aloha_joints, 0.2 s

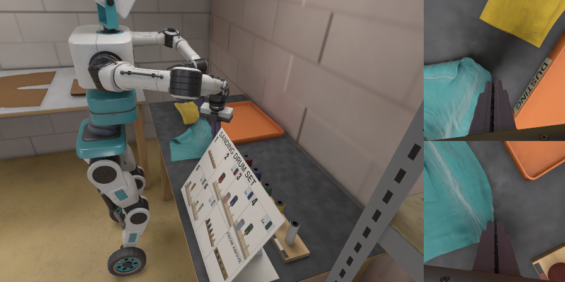R joints 103 48 -120 107 93 -63 3, 452 -215 83, 5 9 -99, 80 -60 -1, 2. L joints 89 16 -102 93 -94 73 26, 451 3 83, 6 -8 -99, 79 62 -1, 2. Torso joints 385. Base. Camera 125 -1129 714, 27 79 -55, 96 -29 5
[1.560, 0.276, -1.775, 1.629, -1.634, 1.271, 0.462, 0.02, 1.799, 0.835, -2.091, 1.868, 1.626, -1.094, 0.049, 0.01, 0.385, 0.000, 0.000, 0.000]

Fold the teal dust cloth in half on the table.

[1.640, 0.346, -1.726, 1.795, -1.589, 1.291, 0.461, 0.01, 1.901, 0.950, -2.056, 2.006, 1.681, -1.158, -0.037, 0.02, 0.385, 0.000, 0.000, 0.000]
